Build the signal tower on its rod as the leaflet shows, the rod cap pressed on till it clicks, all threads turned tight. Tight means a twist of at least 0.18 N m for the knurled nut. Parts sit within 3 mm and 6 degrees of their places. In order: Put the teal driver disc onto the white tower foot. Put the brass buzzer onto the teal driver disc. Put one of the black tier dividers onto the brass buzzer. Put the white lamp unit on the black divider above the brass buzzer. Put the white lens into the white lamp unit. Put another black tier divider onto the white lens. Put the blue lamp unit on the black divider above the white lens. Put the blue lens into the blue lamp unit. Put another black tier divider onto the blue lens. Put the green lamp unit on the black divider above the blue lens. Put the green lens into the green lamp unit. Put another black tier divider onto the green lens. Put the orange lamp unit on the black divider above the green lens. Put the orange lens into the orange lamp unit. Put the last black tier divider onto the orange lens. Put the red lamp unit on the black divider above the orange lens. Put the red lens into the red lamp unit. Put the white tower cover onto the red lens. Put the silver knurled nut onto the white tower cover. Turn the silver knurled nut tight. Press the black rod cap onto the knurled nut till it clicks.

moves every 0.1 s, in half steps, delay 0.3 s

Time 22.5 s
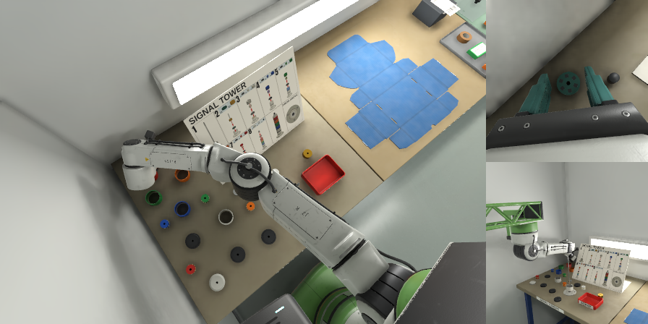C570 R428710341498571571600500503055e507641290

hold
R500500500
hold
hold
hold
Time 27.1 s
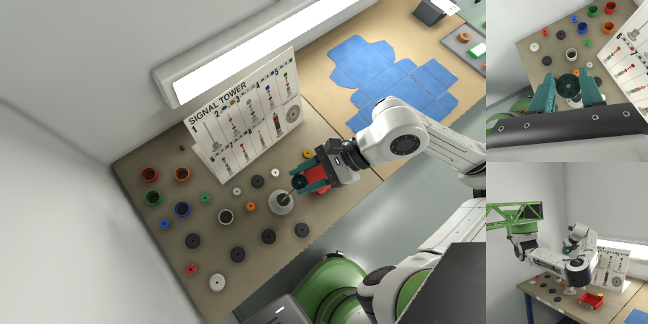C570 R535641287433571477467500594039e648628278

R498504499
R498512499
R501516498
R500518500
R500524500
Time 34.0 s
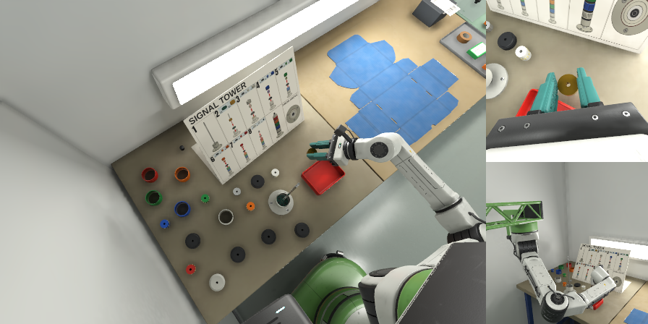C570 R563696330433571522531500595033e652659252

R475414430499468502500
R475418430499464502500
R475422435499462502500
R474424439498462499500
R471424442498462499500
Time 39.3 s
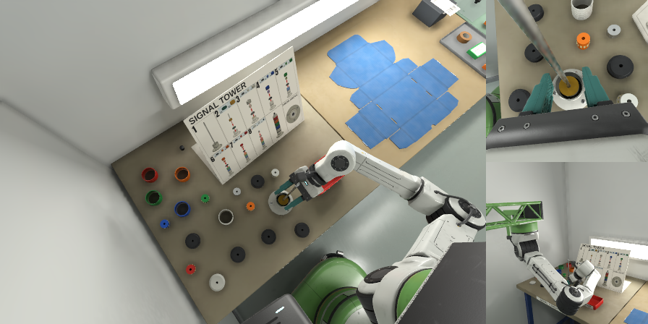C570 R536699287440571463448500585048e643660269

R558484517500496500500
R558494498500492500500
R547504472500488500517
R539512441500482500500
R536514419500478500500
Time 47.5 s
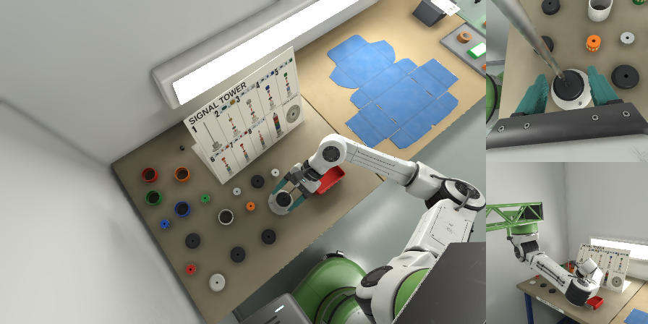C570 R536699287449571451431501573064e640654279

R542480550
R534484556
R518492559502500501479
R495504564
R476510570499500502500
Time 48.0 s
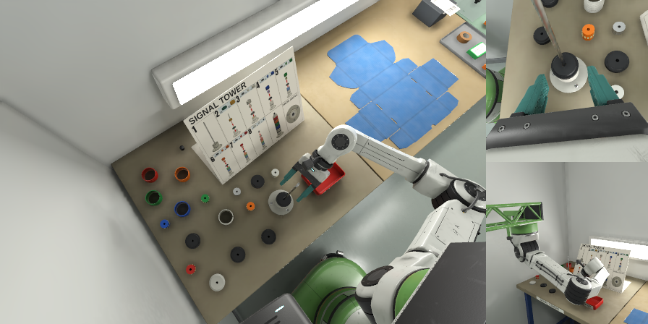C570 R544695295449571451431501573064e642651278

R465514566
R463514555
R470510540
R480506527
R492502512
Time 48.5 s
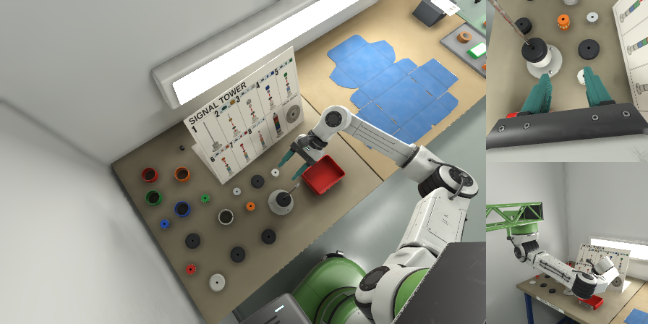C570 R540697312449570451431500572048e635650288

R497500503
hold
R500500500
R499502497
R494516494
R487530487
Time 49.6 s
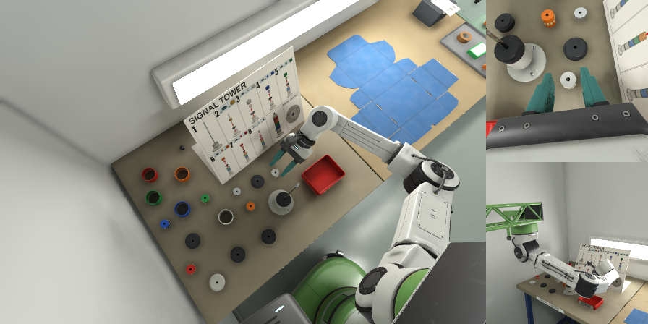C570 R533705315449571451431500572043e628654292

hold
hold
R500500500
hold
hold
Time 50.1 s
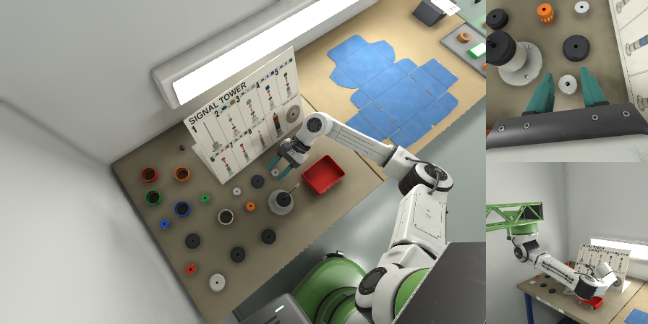C570 R532709313449571451431500572042e627657292

hold
hold
R502482501500500500495
R503462499
R505434497
R510410495
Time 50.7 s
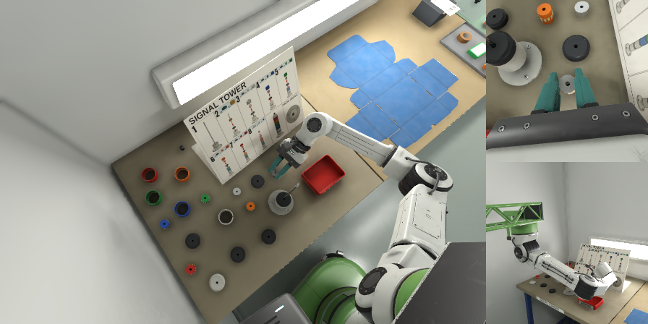C570 R532709313449571451431500572026e627657292

R514396490500500500500
R517392487
R518390485
R522390486e524436498
R526390485
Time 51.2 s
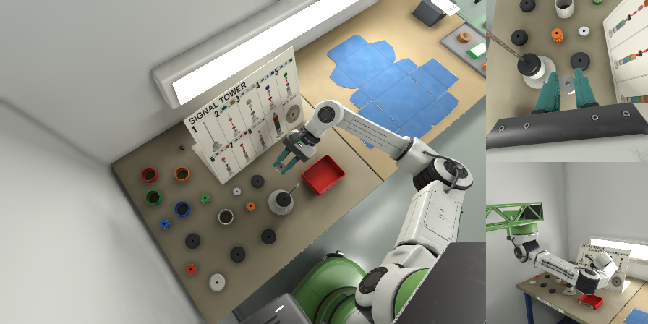C570 R534688312449571452431500572026e631648292

R528392484
R530394480
R526400473
R511412453
R492428436e515456486
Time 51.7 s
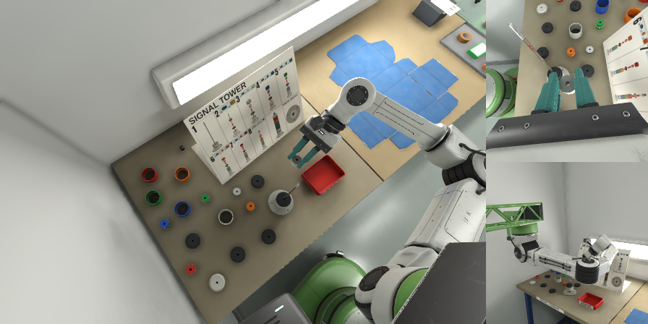C570 R541659308449571452431500572026e638632291

R477452429
R468474430
R472488446
R480494464
R489498484
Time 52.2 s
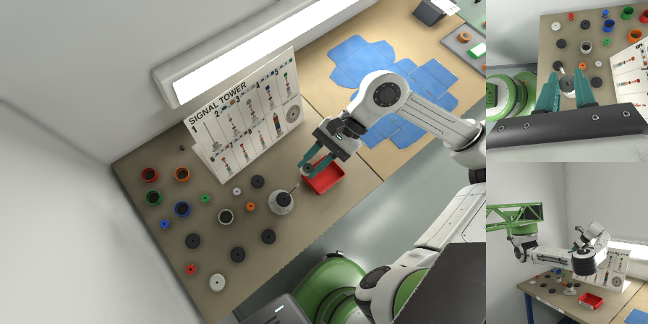C570 R540641293449571452431500572026e642620287

R496500494
hold
hold
R500506500
R501512503
R501514503
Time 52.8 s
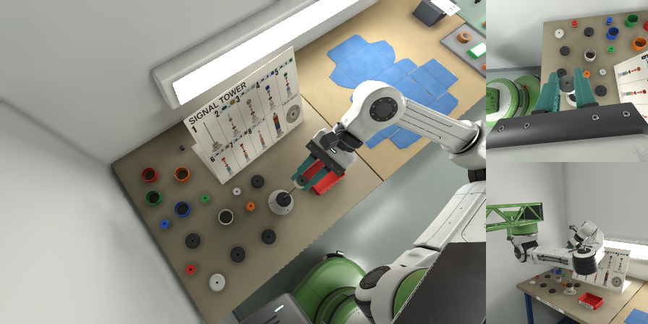C570 R536640287449571451431500572026e642620287

R500516500
R500522500
R500532500
R500552500e504526493
R500570500e508534490
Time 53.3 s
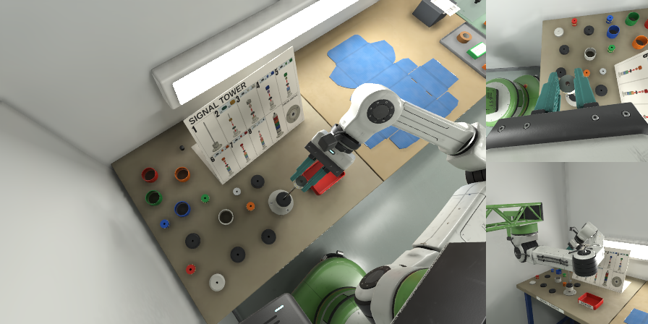C570 R536643287449571451431500572026e642622287

R500588500
R500600500
R500602500
R502604501
R502598501
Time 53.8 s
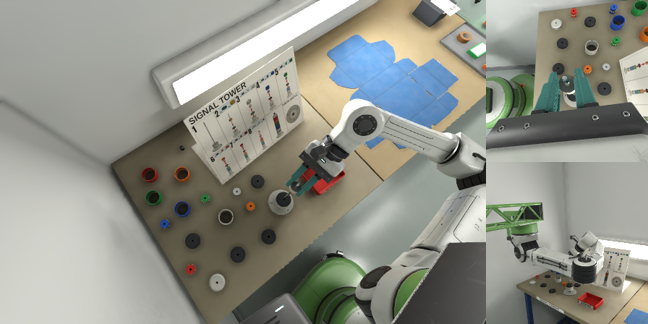C570 R536659287449570451431500572026e642630286

R500588500
R500570500
R502554501
R502536501
R500522500500500500516
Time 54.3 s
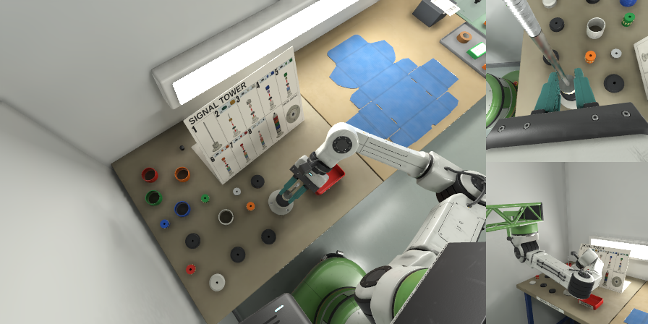C570 R536685287449570451431500572026e642646282

R500510500
hold
hold
hold
hold
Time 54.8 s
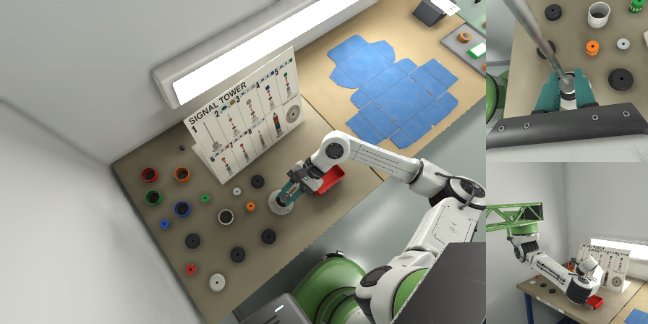C570 R536694287449570451431500572027e641651280

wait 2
R509494510
R518488521
R521476539
R514466547
R487464546
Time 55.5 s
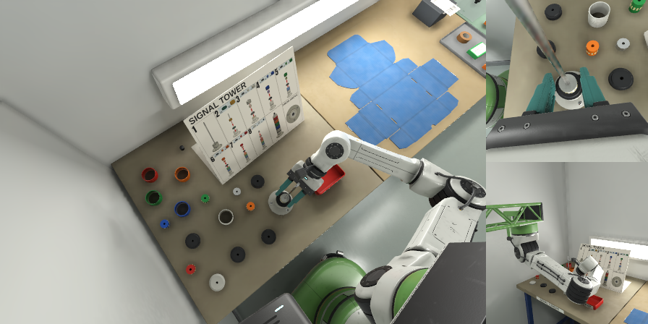C570 R537694288449571451431500572042e641651280

R456464538500500500523
R424472525
R408482511501502498500
R401496492e433492560
R403508476e435502550
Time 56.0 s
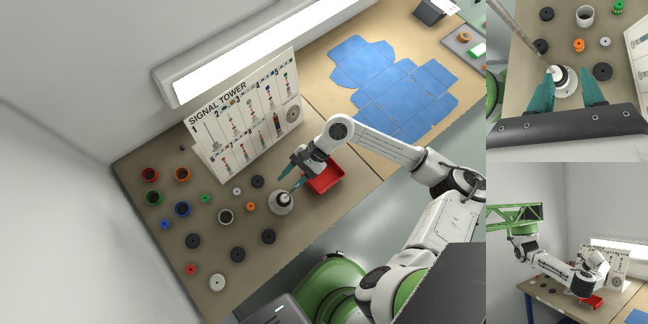C570 R536686298449570451431500572042e638646287

R410520459e439514538
R417530447e443518532
R425536439
R434542438
R445540444
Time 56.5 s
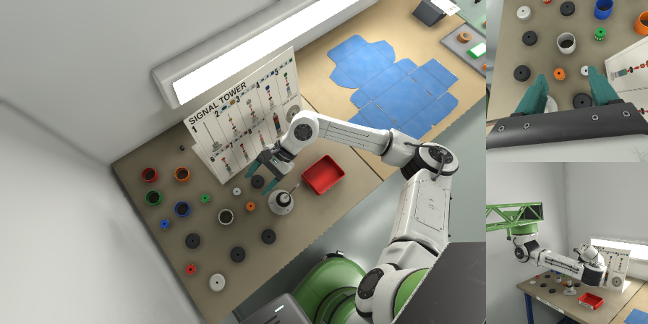C570 R511686295449571451431501572065e620645301

R457536452
R470526465
R481518475
hold
hold
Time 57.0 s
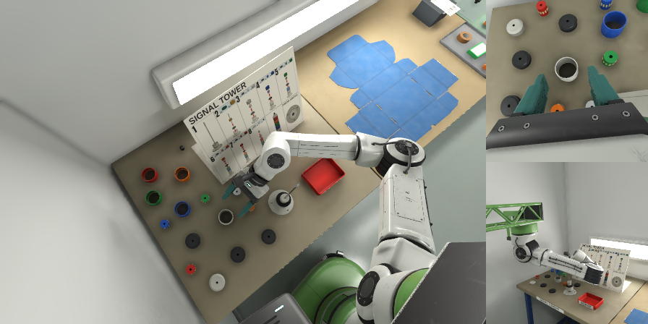C570 R494696280449571451431500573065e607651307

R500498500
hold
R498502499
R495514496
R491530490
R486540485
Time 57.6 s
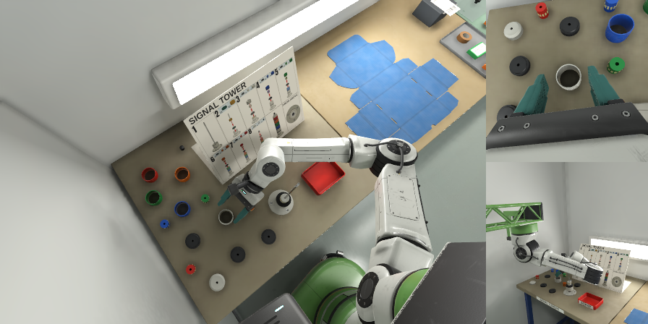C570 R492698277449571451431500573065e604652307

R485544482
R485536487
R491522490
R495510496
hold
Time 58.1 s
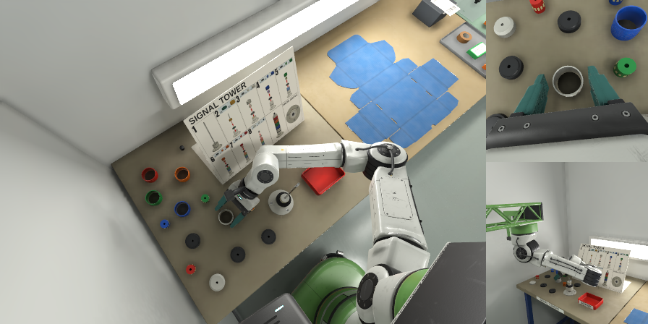C570 R489707274449571451431500573065e601657307

hold
R500498500499500502482
R500500500
R500500500500500500500
hold
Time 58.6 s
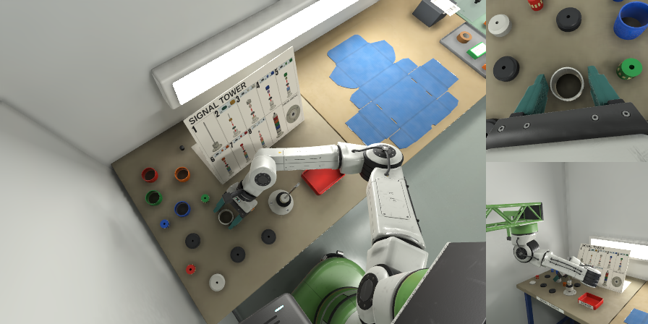C570 R488709273449571451431500573065e600659306

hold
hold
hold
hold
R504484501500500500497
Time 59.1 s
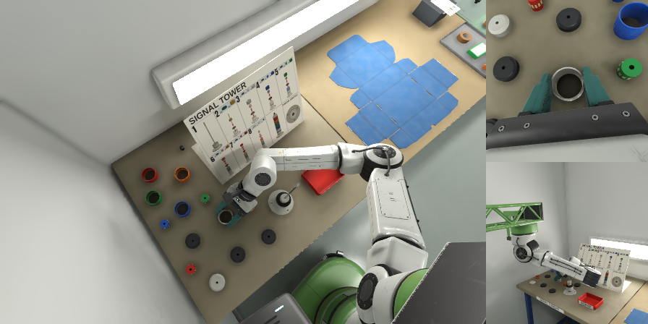C570 R488709273449571451431500573049e600659306

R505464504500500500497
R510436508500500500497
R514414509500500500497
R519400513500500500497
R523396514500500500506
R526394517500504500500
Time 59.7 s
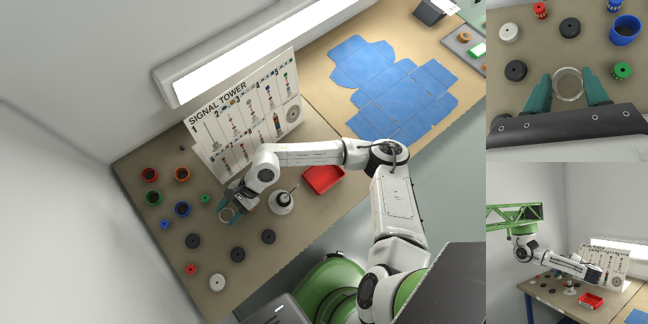C570 R489700274449571451431500573049e601655308

R530394518500508500500
R534398518499512502500
R542402520499516502500
R551408523498522499500
R561414525498528499500
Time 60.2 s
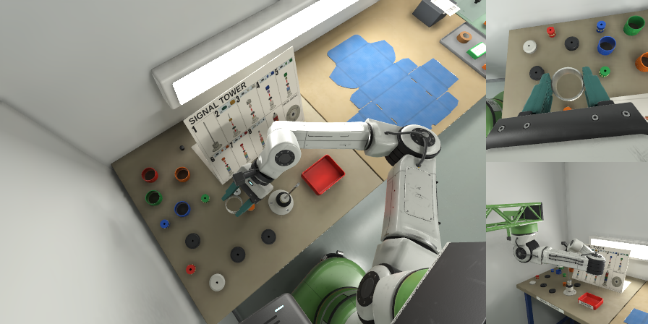C570 R496672279447571454434500576049e608638310

R569422527500532500500
R575428529500532500500
R579434529500528500500
R580442525500522500500
R579462510500512500500
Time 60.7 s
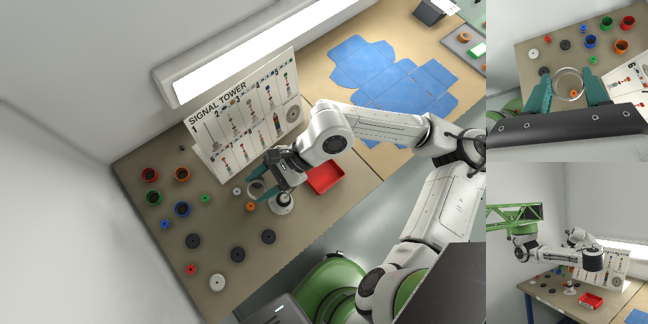C570 R512649285437571468454500589049e627624301

R575484498
R558500492
R537504491
R517504493
hold
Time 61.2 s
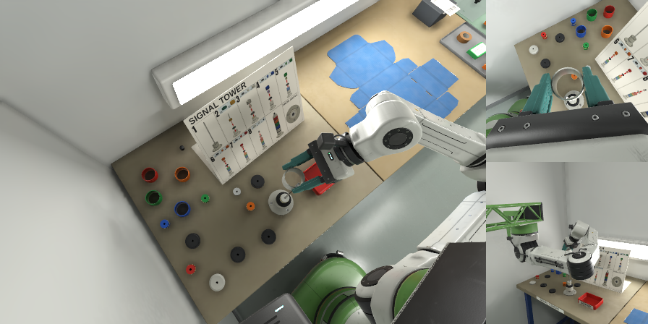C570 R532639289433571477467500594049e646621282

hold
hold
R499512502
R501526503
R500544500e505528491
R500560500e506534487
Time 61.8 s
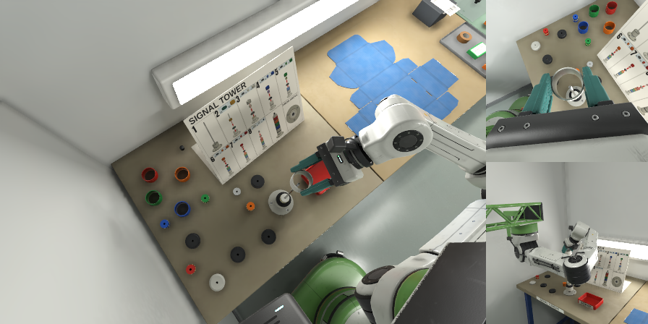C570 R536639287433571476466500594049e649624277

R500578500e503546486
R500592500e501558484
R501602498e501564479
R501604498e500566475
R502604501e496564473
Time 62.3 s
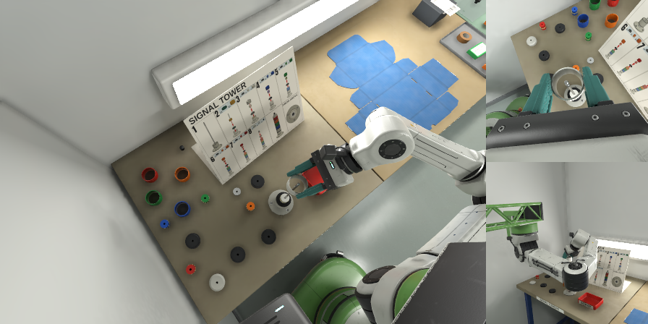C570 R536653288433571476467500594049e650632275

R502600501e496556473
R502588501
R500572500
R500552500
R500536500
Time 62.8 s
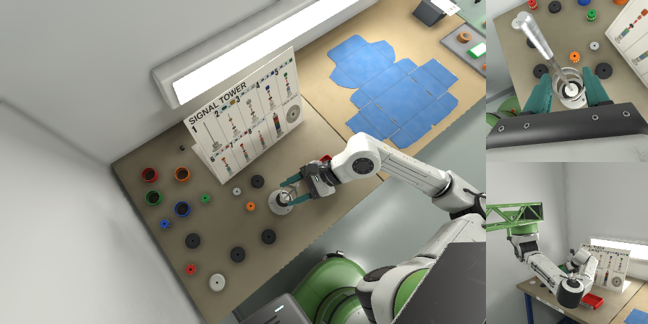C570 R536680288433570476466500594049e650649268

R500524500
R500514500
hold
R500500500
hold
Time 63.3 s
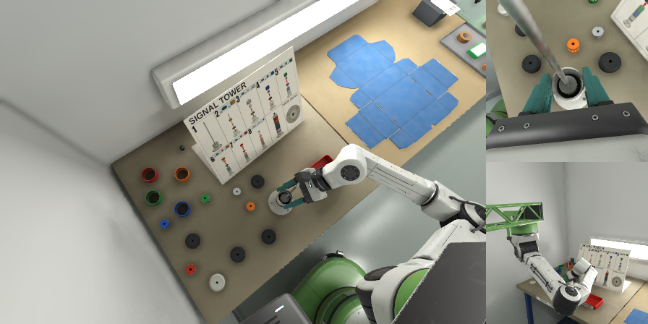C570 R536694288433571476467500594049e648656265

hold
R500500500500500500515
hold
hold
hold
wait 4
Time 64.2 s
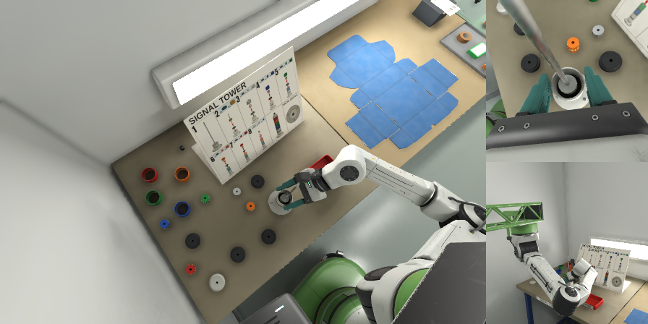C570 R536694288433571476467500594059e648657265

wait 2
R513494504
R525488513
R535482527
R535478539
R514478553
R487482565
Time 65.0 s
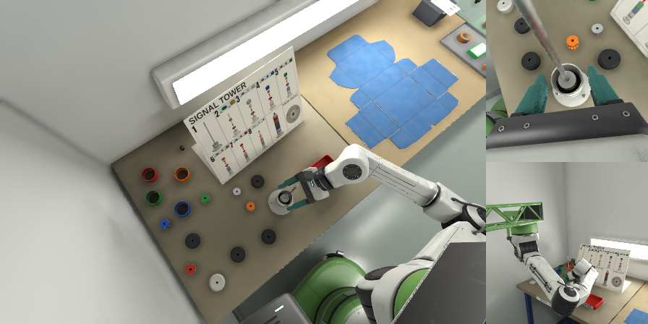C570 R538693289433571477467500594064e650656263

R460494569
R442504565
R435520550
R439532532500500500500
R447540507
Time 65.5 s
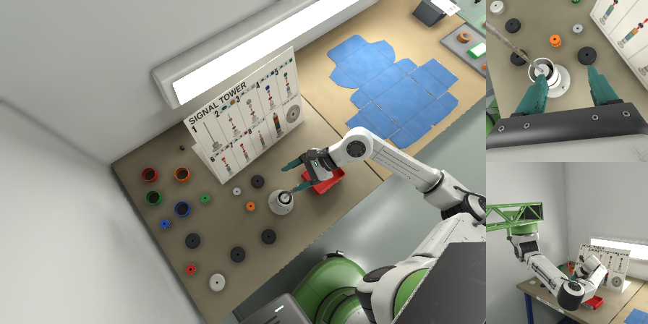C570 R539689303433571476466500594064e646652272

R455542489
R469534485
R480522489
R491512495
hold
